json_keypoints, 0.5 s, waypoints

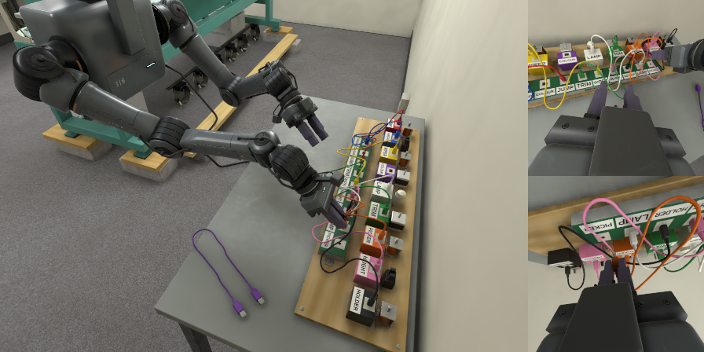R 812 -121 107, 70 6 -71, -8 100 0, 12. L 670 82 183, 79 -29 -54, -34 -94 0, 33. Base. Camera 852 -643 734, -32 64 -69, 90 45 0
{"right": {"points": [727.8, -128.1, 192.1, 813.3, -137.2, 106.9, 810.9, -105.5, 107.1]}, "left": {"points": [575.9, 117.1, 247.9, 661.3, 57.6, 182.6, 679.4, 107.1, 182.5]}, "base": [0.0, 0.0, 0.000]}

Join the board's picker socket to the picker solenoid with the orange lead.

{"right": {"points": [727.1, -127.1, 159.1, 812.5, -131.1, 74.3, 811.0, -111.1, 74.2]}, "left": {"points": [575.9, 117.1, 247.9, 661.3, 57.5, 182.7, 679.5, 107.0, 182.6]}, "base": [0.1, -0.4, -0.001]}
